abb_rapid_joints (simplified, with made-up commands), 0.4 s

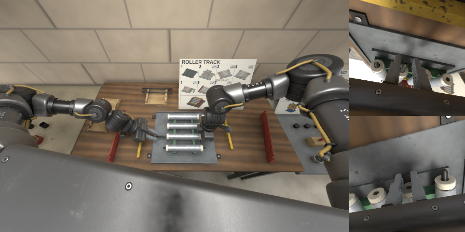R joints 87 10 -117 112 -65 -12 90, 404 -90 48, 0 0 -100, -99 -17 0, 16. L joints 62 57 -103 127 -28 -16 57, 359 163 55, 11 -64 -76, 99 17 0, 22. Torso joints 819. Base. Head 10 57. Camera 119 12 661, 53 10 -84, 18 -98 0
T_ROB_R: MoveAbsJ [87.3,9.9,-116.5,111.9,-65.5,-12.3,90.3], v10, fine, tool0;
T_ROB_R: g_MoveTo 15.8;
T_ROB_L: MoveAbsJ [62.5,56.8,-102.8,127.1,-27.8,-16.4,57.5], v10, fine, tool0;
T_ROB_L: g_MoveTo 22.0;
Set_torso [819.1];
Set_base [0.0,0.0,0.0];
Set_head [10.4,57.3];

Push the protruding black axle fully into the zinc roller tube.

T_ROB_R: MoveAbsJ [87.3,9.9,-116.5,112.1,-65.5,-12.3,90.4], v10, fine, tool0;
T_ROB_L: MoveAbsJ [63.2,55.6,-101.9,125.1,-28.7,-14.9,58.2], v40, fine, tool0;
